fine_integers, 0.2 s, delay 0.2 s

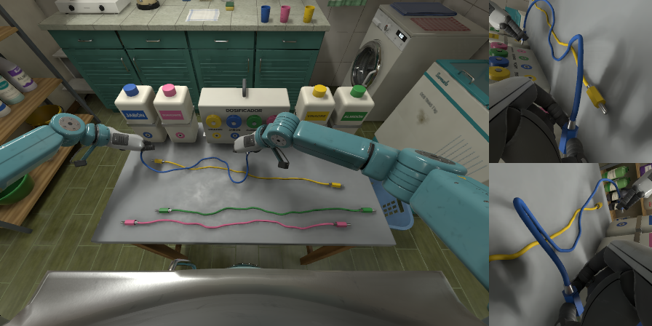R 524 -12 55, 49 -9 -87, 1 100 -9, 2, tips 17 34 106, 19 57 108, 6 46 62. L 540 364 50, 52 3 -85, 2 100 5, 2, tips 18 -35 106, 19 -58 108, 6 -45 63. Base. Head 0 56. Camera 114 0 580, 56 0 -83, 0 -100 0
52375,-1180,5478,-183,26314,-1245,173,1673,3448,10564,1852,5679,10777,632,4562,6210,53980,36409,5024,386,25928,563,179,1846,-3462,10572,1876,-5771,10781,641,-4512,6258,0,0,0,2,9769

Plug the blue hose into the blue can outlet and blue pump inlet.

56208,3419,4239,-1742,25554,514,0,2086,5816,9097,2445,3300,8907,635,4597,6175,56354,36992,4257,1894,25523,-579,0,2126,-5800,8989,2352,-3443,9062,645,-4447,6278,-5,-12,0,8,9764
